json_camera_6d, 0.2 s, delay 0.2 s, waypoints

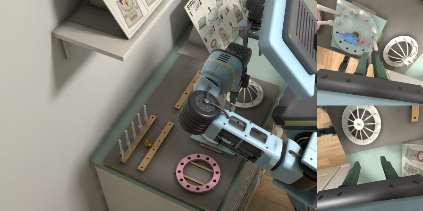R 359 -214 1735, 6 64 77, -87 -34 35, 52. L 267 -29 1619, 6 64 77, 34 -74 58, 17. Base. Camera 2196, -6 -64 -77
{"right": {"position": [0.359, -0.214, 1.735], "rotation": [-0.482, 0.692, -0.537, -0.874, -0.337, 0.350], "gripper": 0.052}, "left": {"position": [0.267, -0.029, 1.619], "rotation": [-0.939, -0.222, 0.263, 0.338, -0.738, 0.584], "gripper": 0.017}, "base": [0.000, 0.000, 0.000]}

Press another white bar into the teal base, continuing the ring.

{"right": {"position": [0.359, -0.214, 1.734], "rotation": [-0.480, 0.694, -0.536, -0.875, -0.333, 0.353], "gripper": 0.052}, "left": {"position": [0.255, -0.055, 1.587], "rotation": [-0.941, -0.212, 0.263, 0.331, -0.736, 0.591], "gripper": 0.024}, "base": [-0.001, 0.000, 0.000]}
